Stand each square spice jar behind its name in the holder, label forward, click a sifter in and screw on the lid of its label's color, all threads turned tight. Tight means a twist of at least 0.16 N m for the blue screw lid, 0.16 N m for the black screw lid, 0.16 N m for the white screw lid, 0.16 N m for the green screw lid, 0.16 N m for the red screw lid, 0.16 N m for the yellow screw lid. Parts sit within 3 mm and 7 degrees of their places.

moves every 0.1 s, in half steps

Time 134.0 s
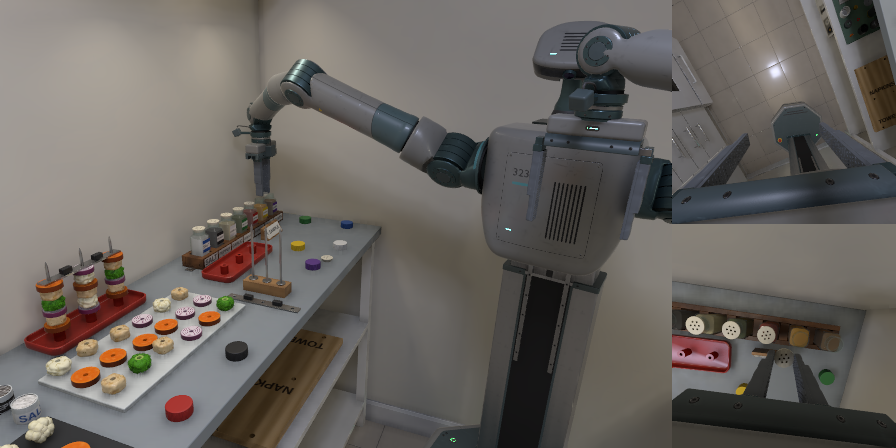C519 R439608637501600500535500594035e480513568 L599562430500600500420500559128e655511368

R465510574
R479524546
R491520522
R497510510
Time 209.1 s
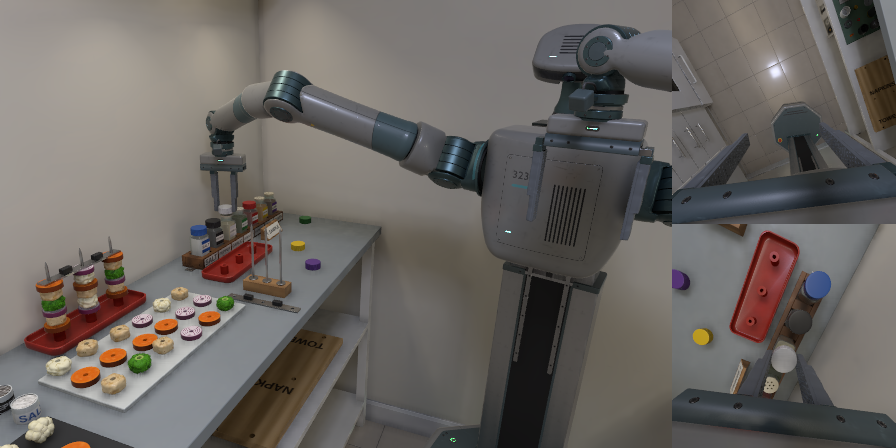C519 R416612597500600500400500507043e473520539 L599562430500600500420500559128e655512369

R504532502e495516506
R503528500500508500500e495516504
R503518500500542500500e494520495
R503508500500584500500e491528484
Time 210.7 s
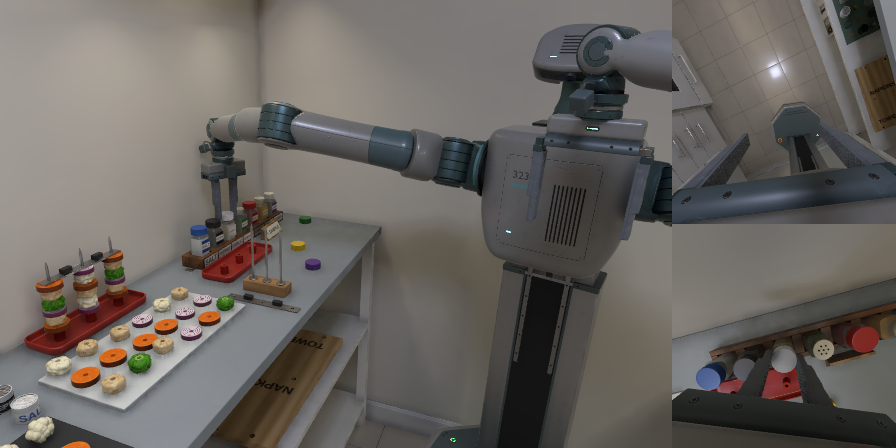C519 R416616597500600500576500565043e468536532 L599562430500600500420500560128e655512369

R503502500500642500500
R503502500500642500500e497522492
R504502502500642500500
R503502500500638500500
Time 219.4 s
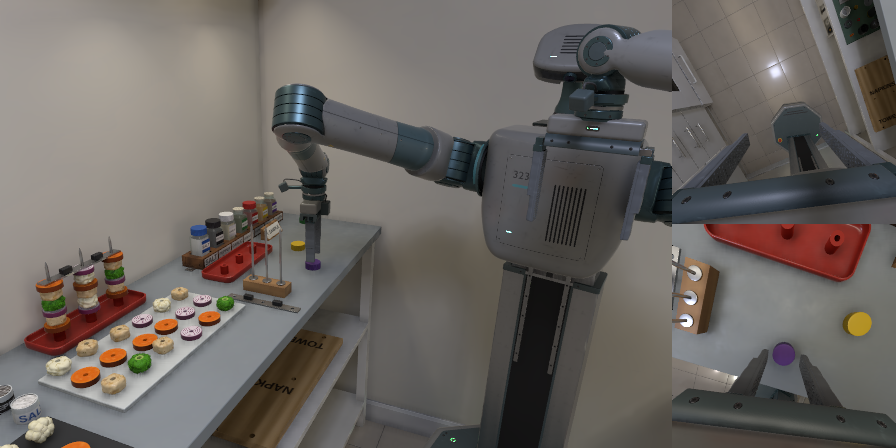C519 R486634561500600500518500598058e483524488 L600562430500600500420500559128e654512369

R500542500
R501536502
R500524500
R503510500
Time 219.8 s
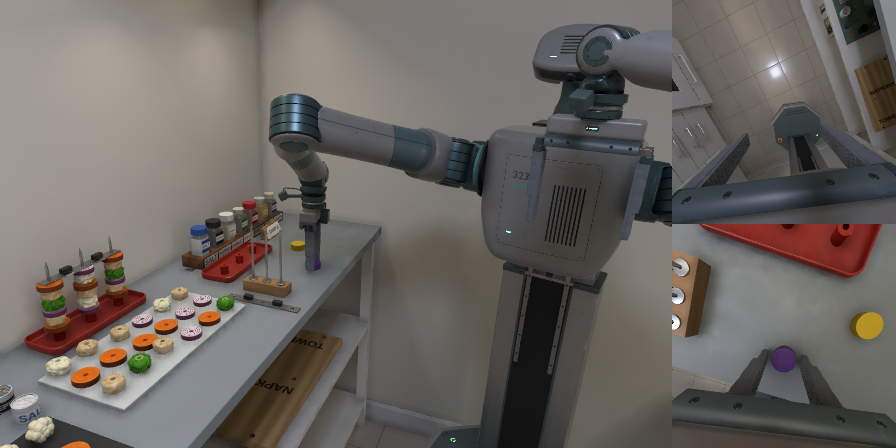C519 R486640561500600500518500598058e481529489 L599562430500600500420500559128e655512369

hold
R503498500500500500481
R503498500
hold
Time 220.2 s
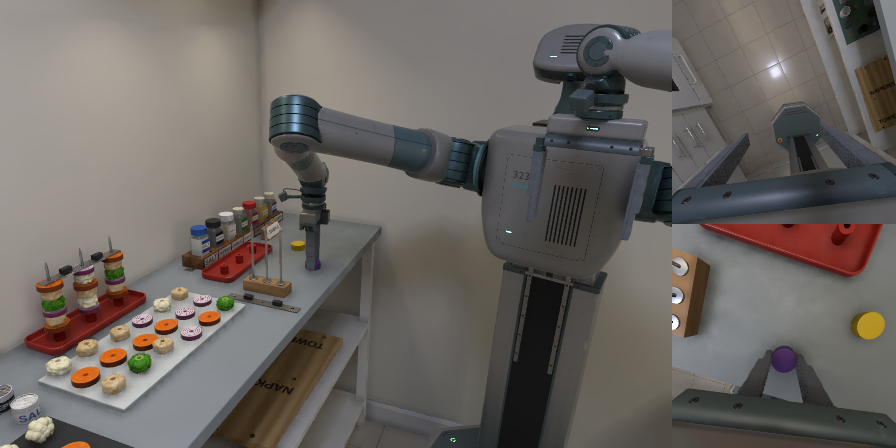C519 R486640561500600500518500598043e481529489 L599562430500600500420500559128e654512369

hold
hold
R503498500500500500493
R503498500500500500504
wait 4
R496486515500496500500
R488472534500490500500
R472458566500478500500
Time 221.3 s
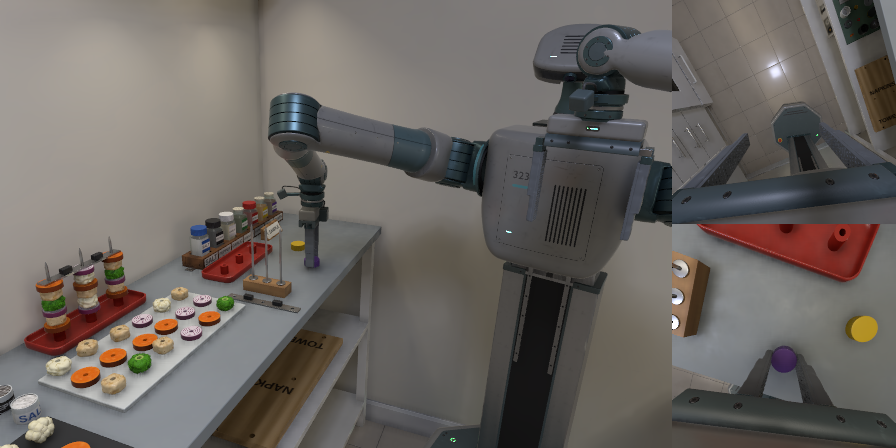C519 R485638563500600500516500599043e481529491 L599562430500600500420500560128e654512369

R461448594500466500500
R450444620501452502500
R445444634501444502500
R443444640501436502500
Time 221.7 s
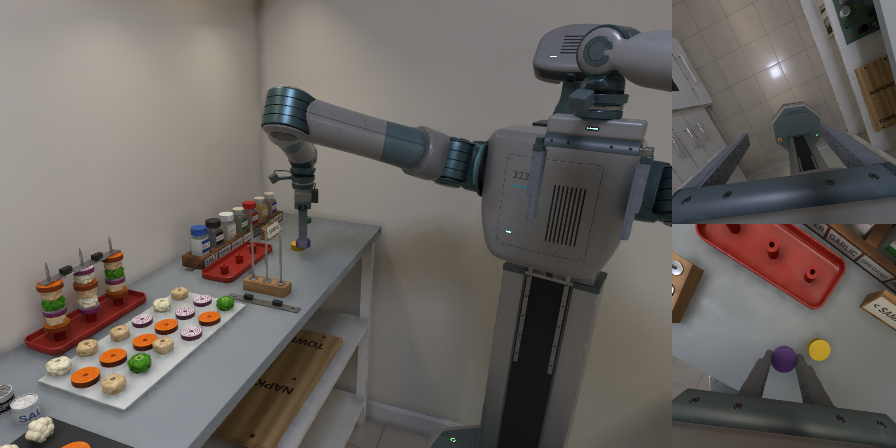C519 R476629582500600500489500599043e476526504 L599562430500600500420500560128e655512369

R441446642501430502500
R442446643501426502500
R441446644501424502500
R441448644501422502500
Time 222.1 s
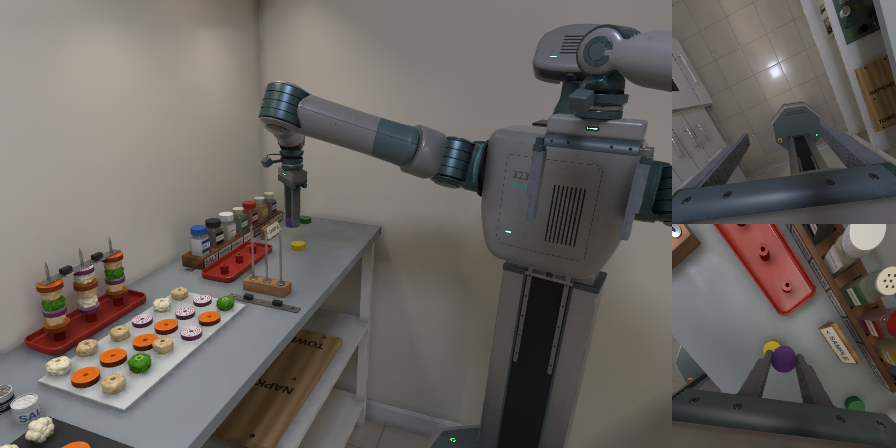C519 R466621605500600499451501587043e472525524 L599562430500600500420500559128e655512369

R441450644501420502500
R441450644501420502500
R439450646501420502500
R439452646502424503500
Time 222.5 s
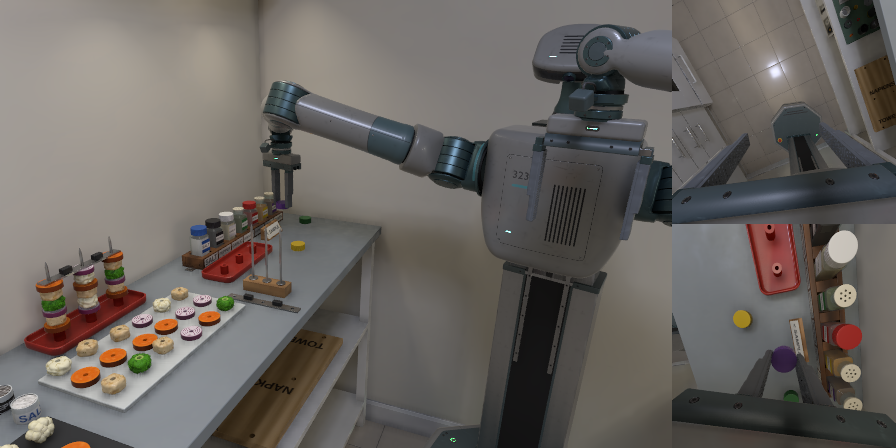C519 R456613628501600499418501557043e471525545 L599562430500600500420500560128e655512369

R439454646502426503500e521518644
R441460642502432503500e527526650
R442468636500438503500
R450480623500450503500
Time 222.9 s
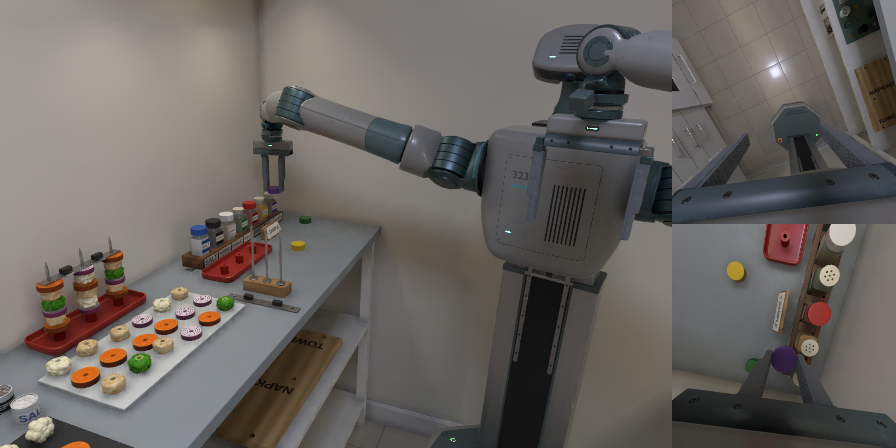C519 R446607650501600500403501524043e475529569 L599562430500600500420500560128e655512369

R456494605500460503500
R469510576502472503500
R479520548502482503500
R488518524
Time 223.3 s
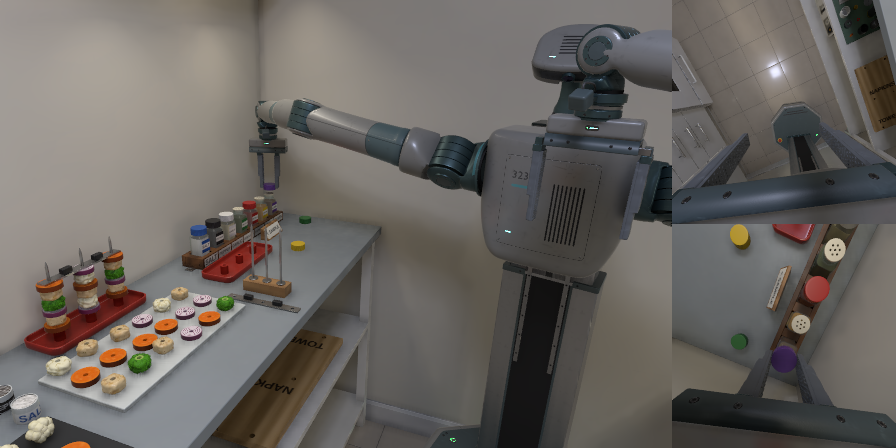C519 R441609662501600500400501508043e481538587 L599562431500600500420500560128e655512368

hold
hold
R503500500
hold
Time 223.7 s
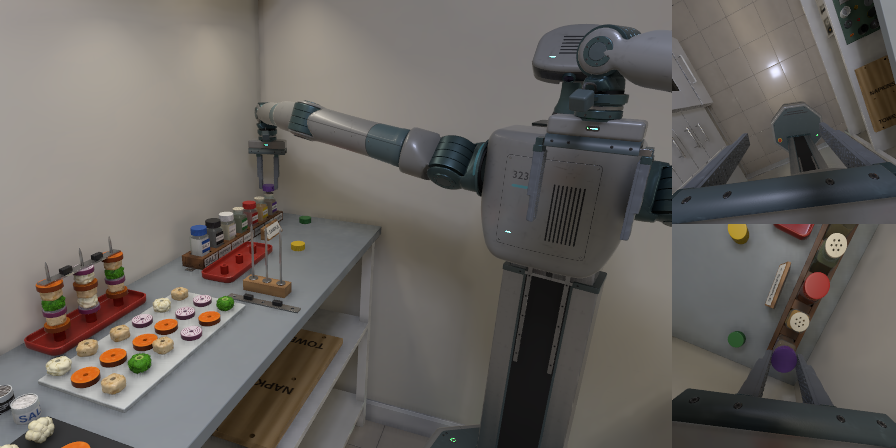C519 R440610663500600501400500507043e482539588 L599562430500600500420500559128e655512368

hold
R503514500
R503528500
R503536500
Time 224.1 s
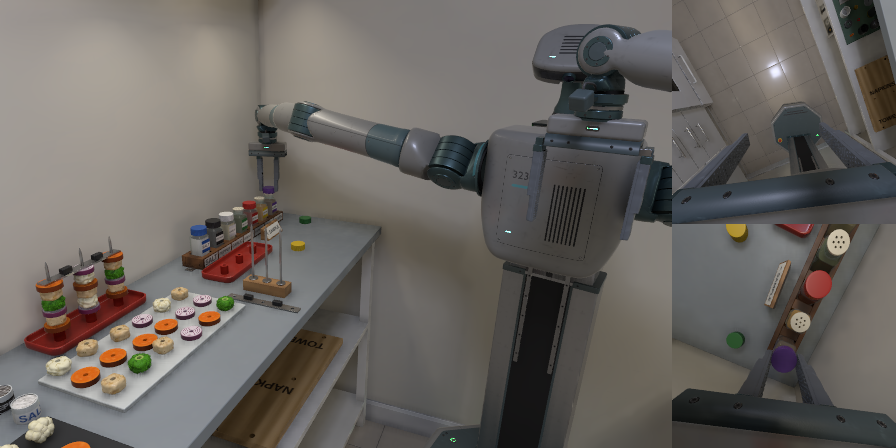C519 R440613663500600500400500507043e482540589 L599562430500600500420500560128e655512368

R503532500500508500500
R503520500500542500500
R503508500498584501500
R503502500498616501500
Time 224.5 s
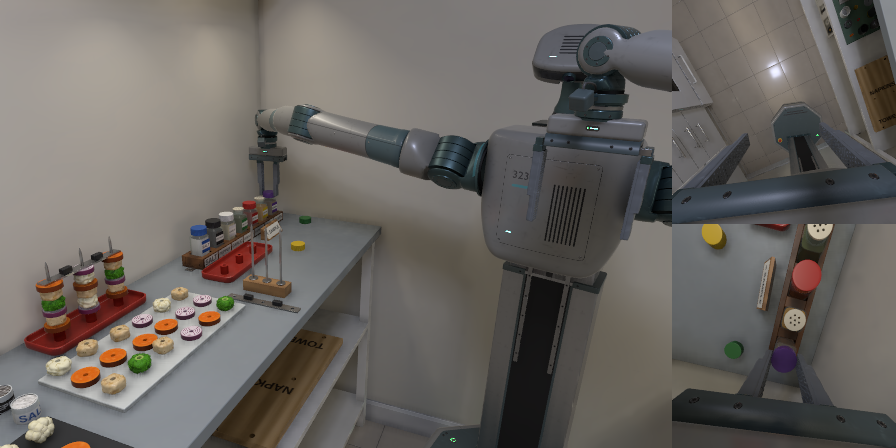C519 R440616663500600500405500533043e481542589 L600562430500600500420500560128e655512368

R501502502498632501500e504506505
R501502502500638500500
R501502502500642500500
R501502502500642500500
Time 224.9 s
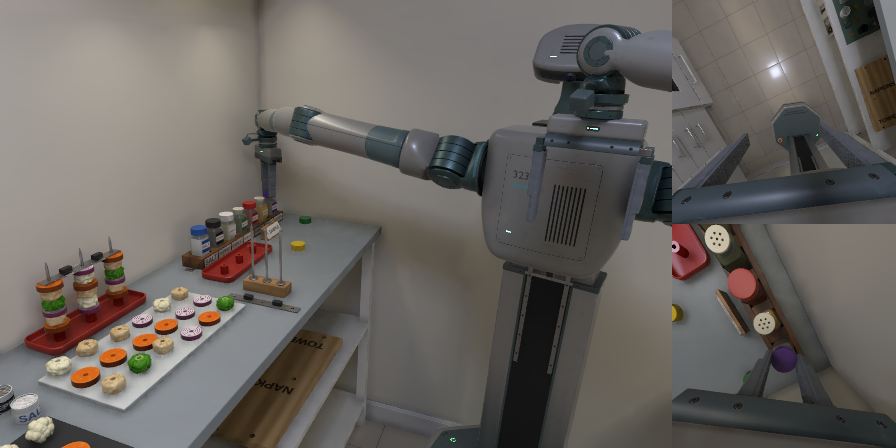C519 R440616663500600500453500588043e481543589 L600562430500600500420500559128e655512368

R501502502500642500500
R501502502500642500500
R501502502500642500500
R502502503501642502500e498500501
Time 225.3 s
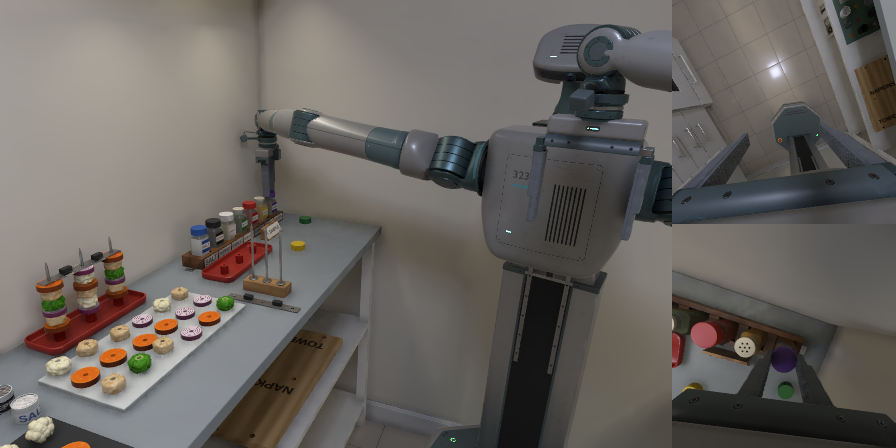C519 R440616663500600500528500596043e481545589 L600562430500600500420500559128e655512369

R504502502501642502500
R504502502500642500500
R504502502500642500500
R504502502500642500500
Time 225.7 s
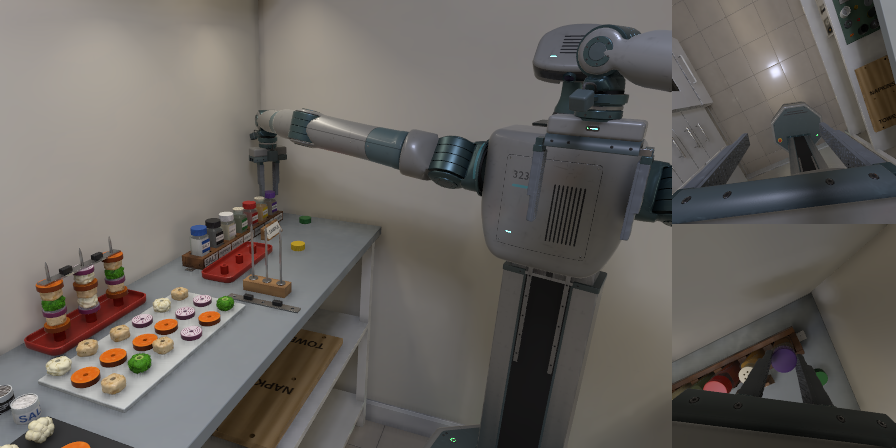C519 R440616663500600500587500550043e481545589 L599562430500600500420500559128e655512368

R504502502500642500500
R504502502500642500500
R504502502500638500500
R504502502500624500500
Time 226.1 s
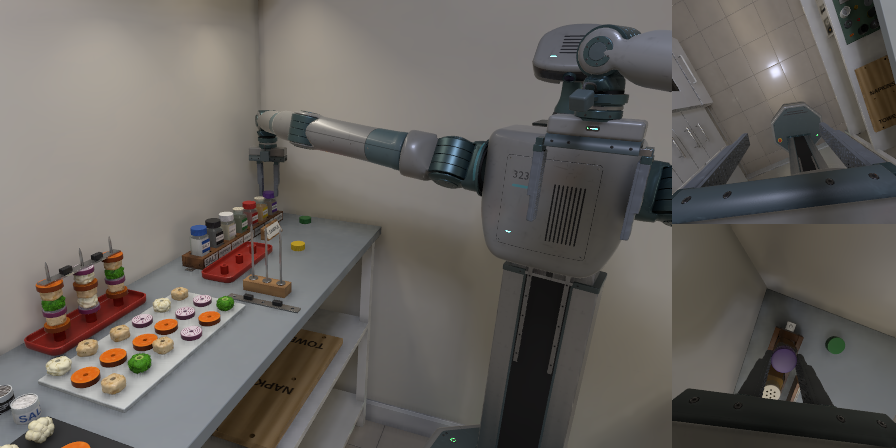C519 R440616663500600500597500476043e481546589 L599562430500600500420500559128e655512369

R504502502500604500510e501500502
R504502502500570500508
R504502502500540500500
hold
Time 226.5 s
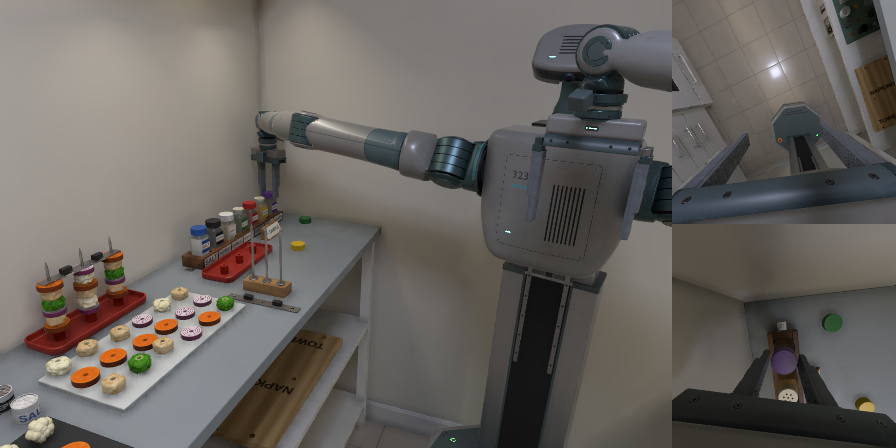C519 R440617663500600500581500442051e481546589 L599562431500600500420500560128e655512369

R504496499500498500500
R503496498500456500500
R502496499500410500500
R502498499500376500500
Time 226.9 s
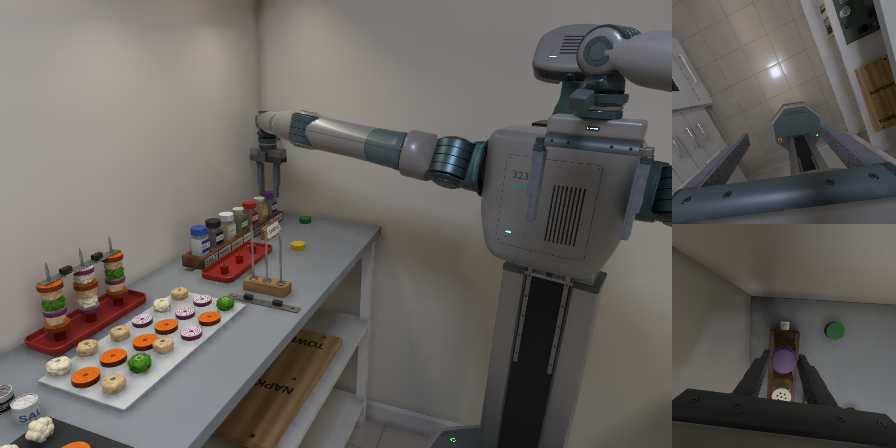C519 R440617663500600500594500465051e481546589 L599562430500600500420500559128e655512368

R503498500500360500500
R503498500500354500500e502496503
R503496500500352500500
R503496500500352500500
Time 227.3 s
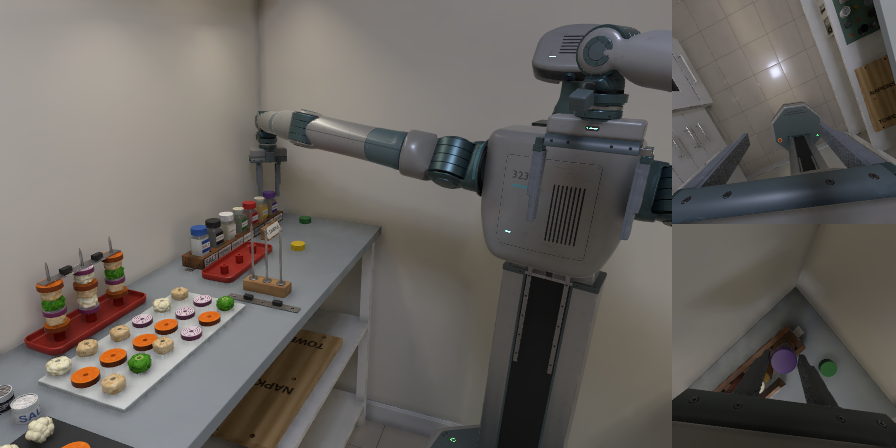C519 R440617663500600500590500543051e481545589 L599562430500600500420500560128e655512368

R503498500500352500500
R504498499500352500500
R504498499500350500500e501492502
R504498499500350500500
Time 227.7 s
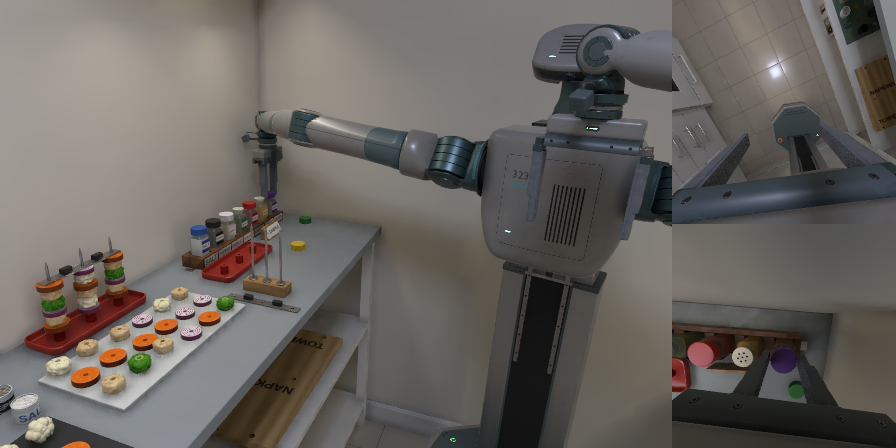C519 R440617663500600500531500595051e481545589 L599562430500600500420500559128e655512368

R503498500500350500500
R503498500500352500500
R503498500500354500500
R503498500500368500500e504492505
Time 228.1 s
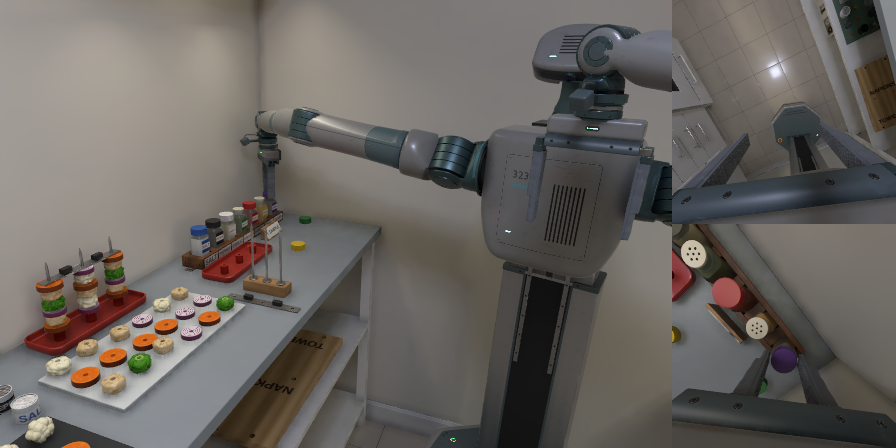C519 R440617663500600500461500592051e481544589 L599562430500600500420500559128e655512368

R503496500500388500500
R503496500498426501500
R503496500500460500500
hold
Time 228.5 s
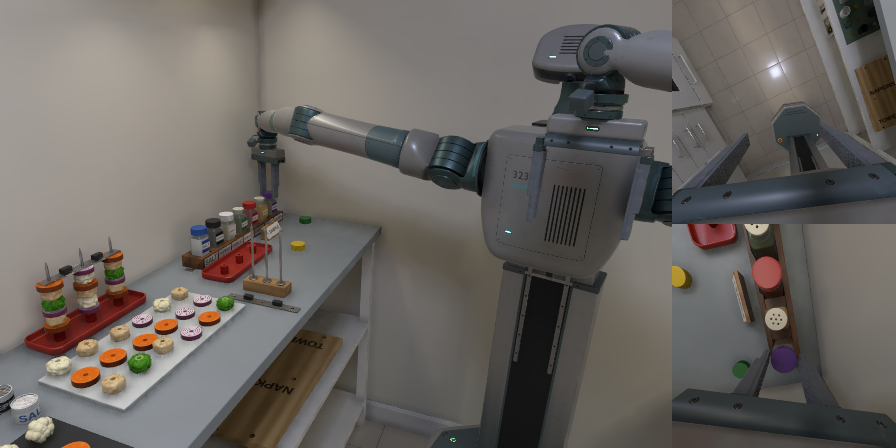C519 R440617663500600500422500562051e482543589 L599562430500600500420500559128e655512368

R503498500501494502488
hold
hold
R503496500500500500492
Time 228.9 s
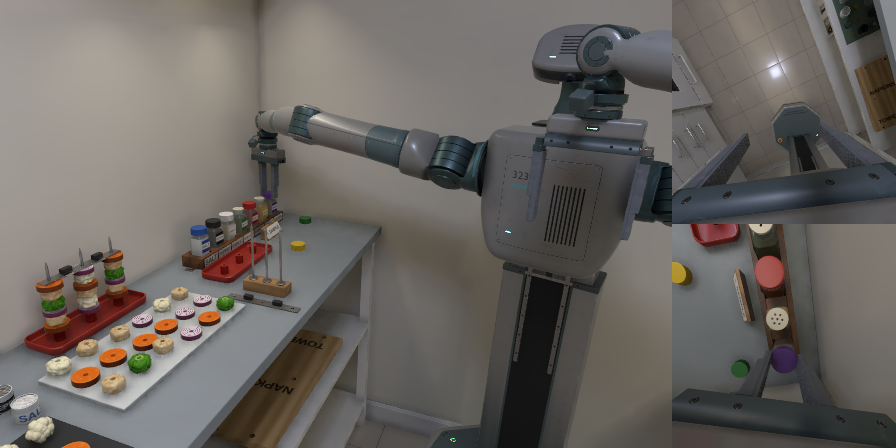C519 R440617663500600500421500561044e481542589 L599562430500600500420500559128e655512368

R503496500500508500500
R503496500500544500500
R504498499500586500500
R503498500500618500500
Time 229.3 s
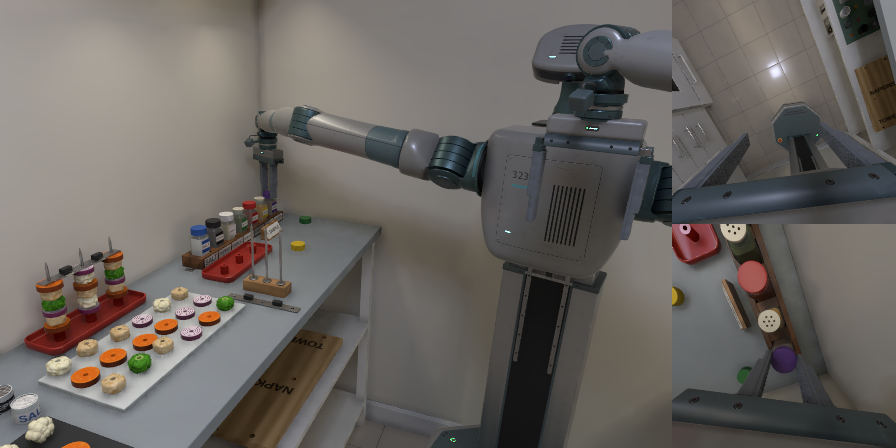C519 R440617663500600500440500580044e481543589 L599562430500600500420500559128e655512368

R503498500500634500500
R503498500500640500500
R503498500500642500500e501504502
R503498500500642500500
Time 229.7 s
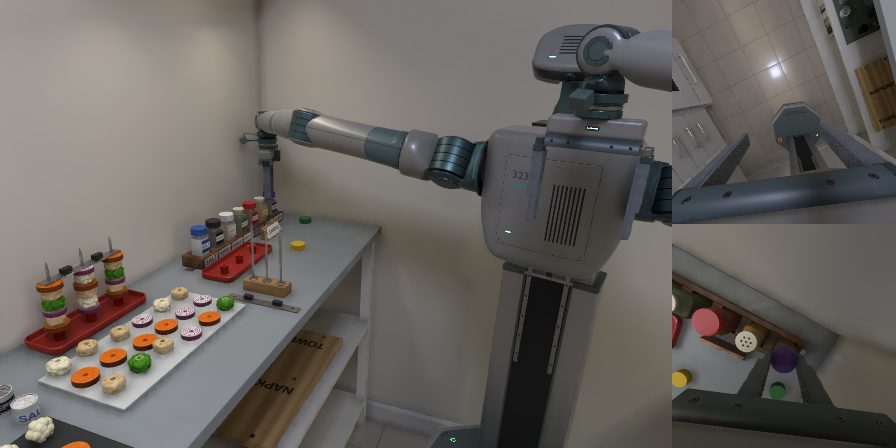C519 R440617663500600500511500599044e481544589 L599562430500600500420500559128e655512368

R503498500498642501500
R503498500500642503500
R503498500501642502500
R503498500500642500500
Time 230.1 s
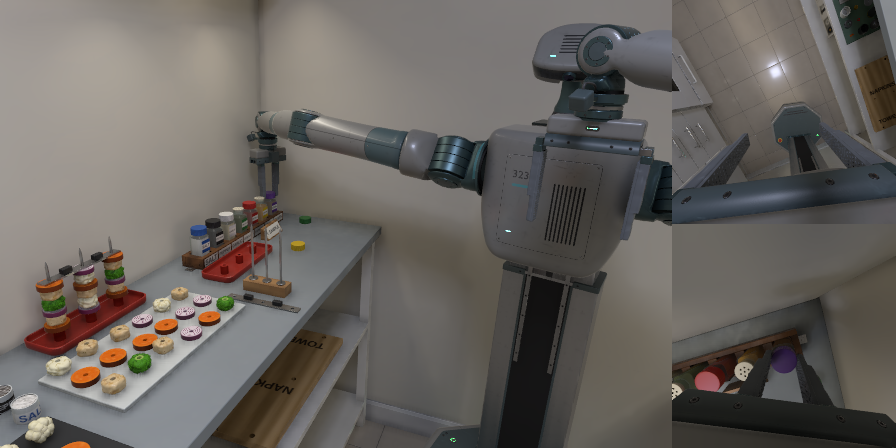C519 R440617663500600500578500563044e481545589 L599562430500600500420500559128e655512368

R503498500500640500500
R503498500500630500500e503502500
R504498502501618502500
R504498502501600502500
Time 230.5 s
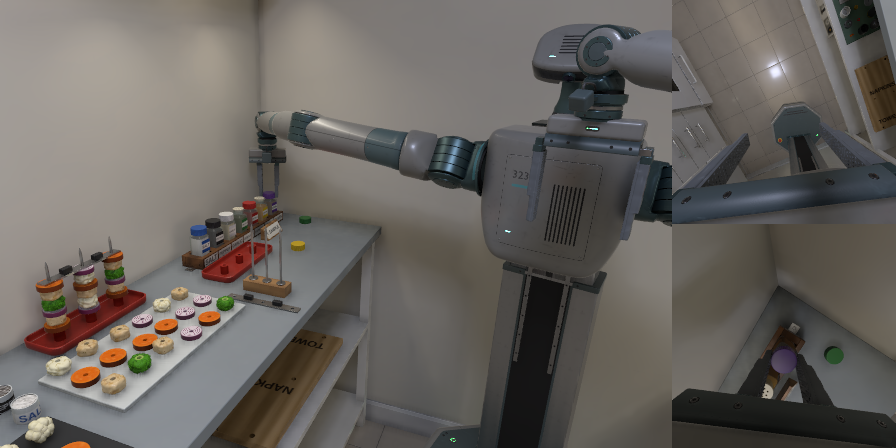C519 R440617663500600500600500498044e481546589 L599562430500600500420500559128e655512368

R504498502501582502500
R504498502500556500500
hold
hold
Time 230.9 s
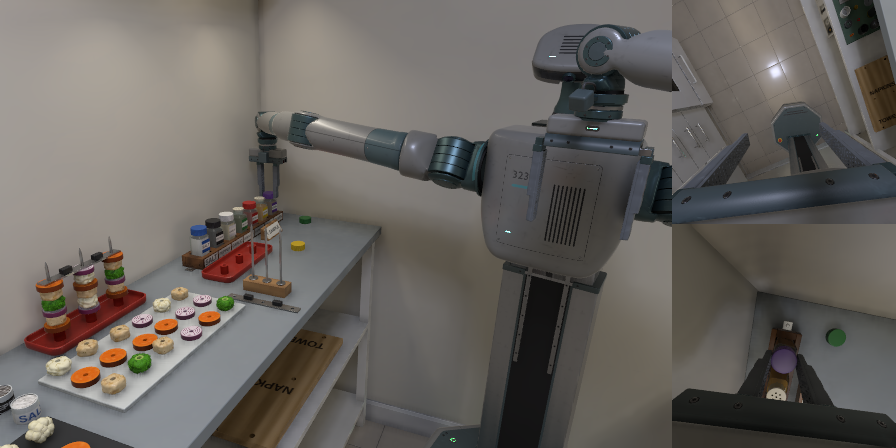C519 R440617663500600500595500469044e481546589 L599562430500600500420500559128e655512368

hold
hold
hold
R504498502501502502510
R504498502501502502509
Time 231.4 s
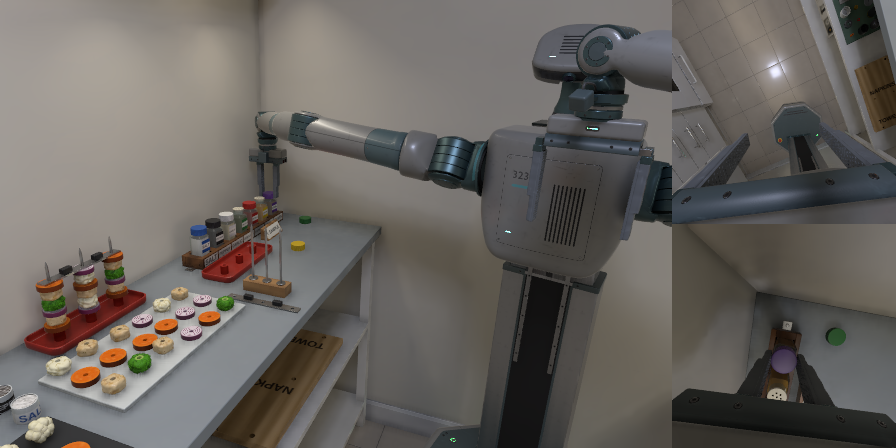C519 R440618663500600500595500468053e481546589 L599562430500600500420500559128e655512368

hold
R502496499
R502492499
R506474498500498500500
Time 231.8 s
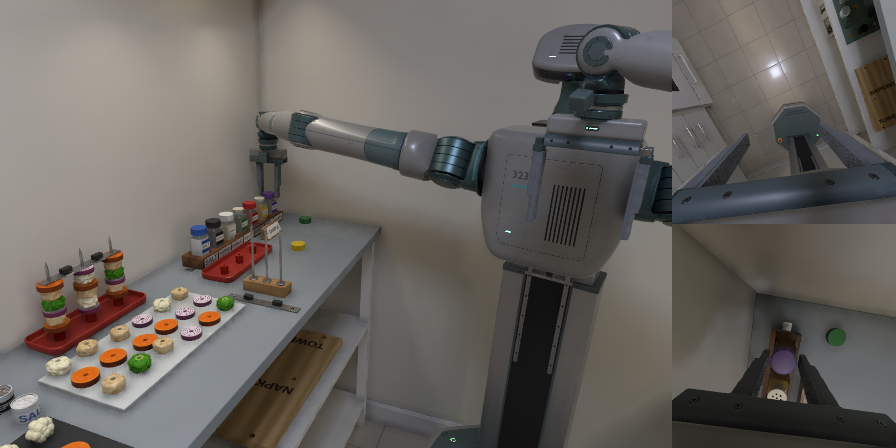C519 R440617663500600500595500467053e480546588 L599562430500600500420500560128e655512368

R516452498500494500500
R546436498500482500500
R580434497500468500506
R617458500500450500500e484462455
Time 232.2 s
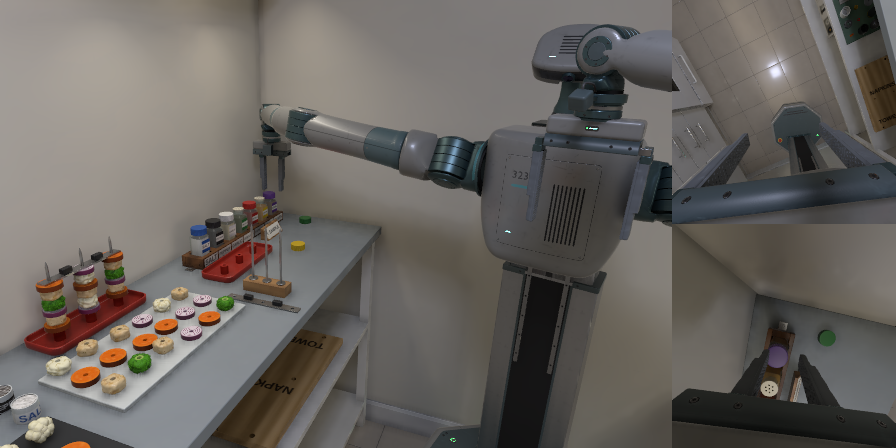C519 R444611663500600500596500473054e479542585 L599562430500600500420500559128e655512368

R642494499500436500500e486466461
R642546499499436498500
R624588499499446498500
R592614499500464497500
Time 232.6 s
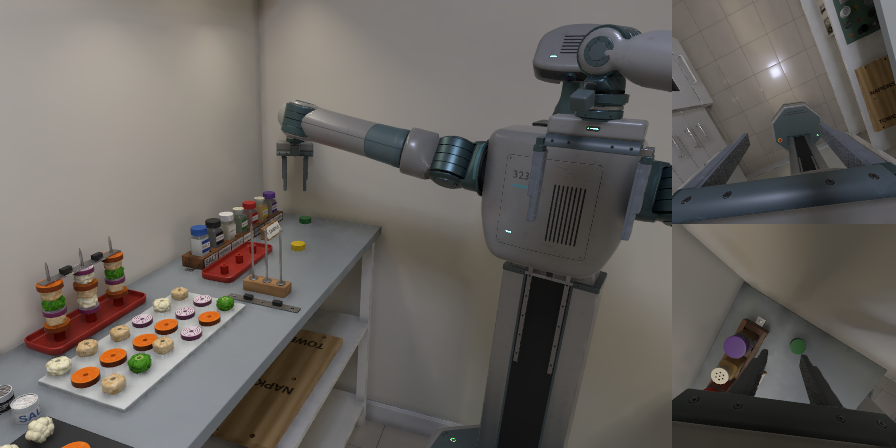C519 R466613663499600500600501507059e477538580 L600562430500600500420500559128e655512368

R559618498500478497500
R533600498
R519574498
R510544500
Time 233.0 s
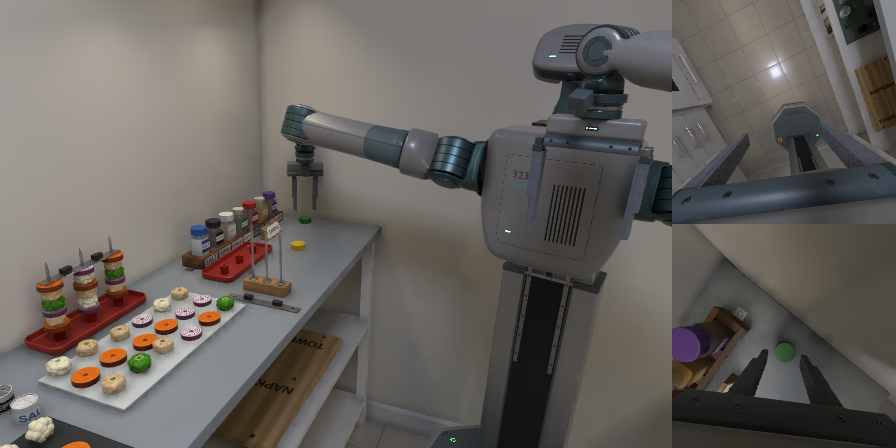C519 R473630663500600500599500517059e477541581 L599562430500600500420500559128e655512368

R504520499
hold
hold
hold
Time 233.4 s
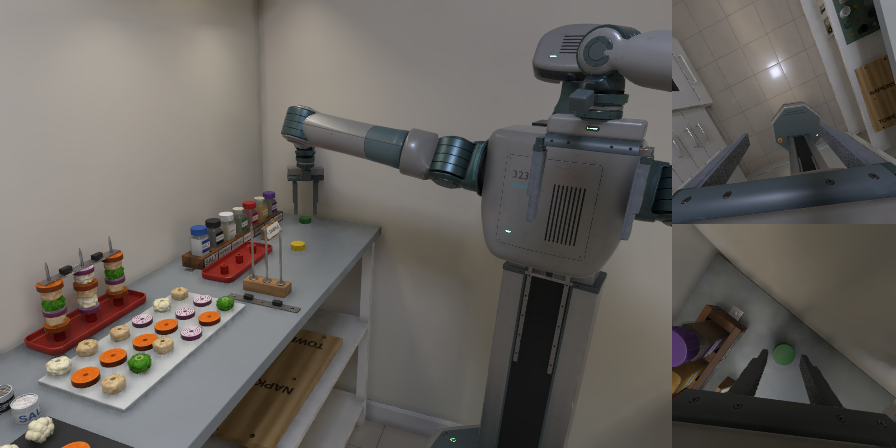C519 R473633663500600500599500517059e477542582 L599562430500600500420500559128e655512368

hold
R503516500
R503532500
R503542500
R503536500
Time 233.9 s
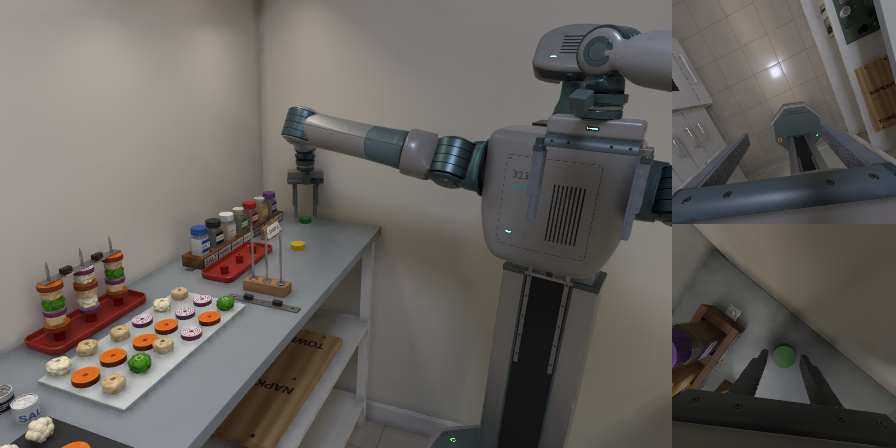C519 R473636663500600500599500517059e478543582 L599562430500600500420500559128e655512368

R503524500
hold
hold
R503498500500500500480
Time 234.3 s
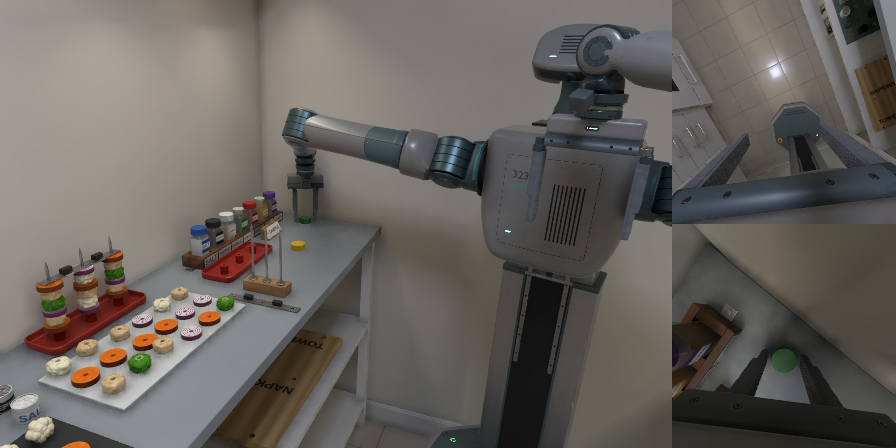C519 R473640663500600500599500517059e478544583 L599562430500600500420500560128e655512368

hold
hold
hold
R503498500500500500493
R503498500500500500504
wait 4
R502476499498498501500
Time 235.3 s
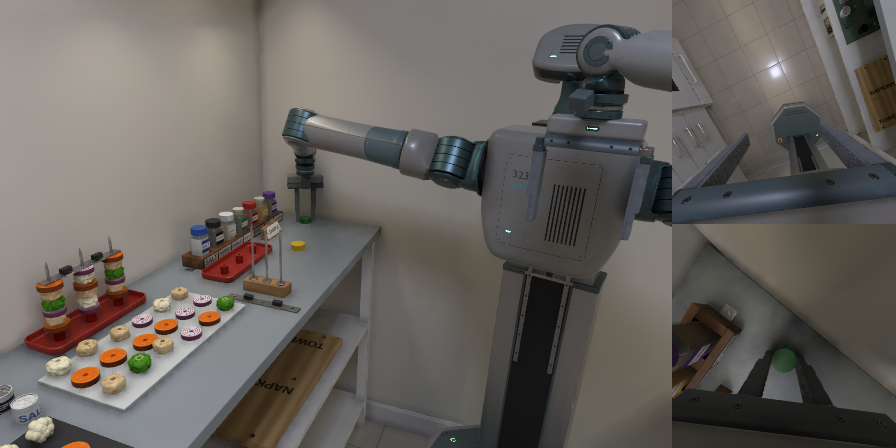C519 R473640663500600500599500517043e478544583 L599562430500600500420500559128e655512368

R496450495498494501500
R484416482500478500500
R469394468500462500500e487454452
R454392452500438500500
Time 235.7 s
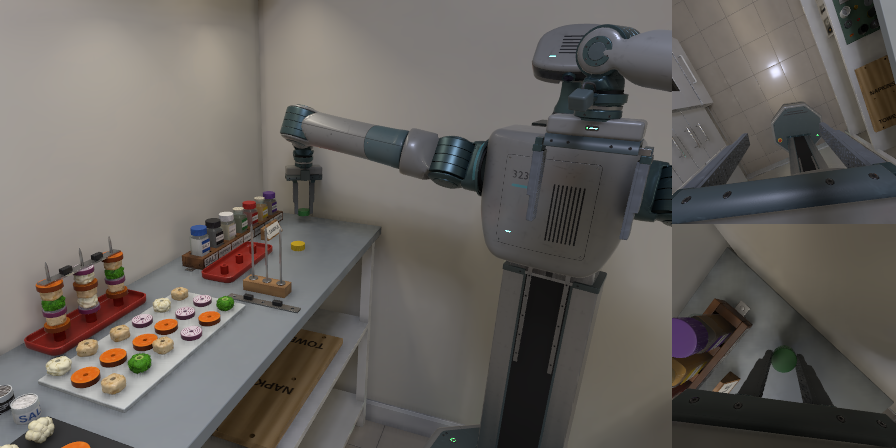C519 R471630661500600500597500526043e477540579 L599562431500600500420500560128e655512368

R442402443500418500500
R440420440500406500500
R438438441500400500500
R442452443500398500500
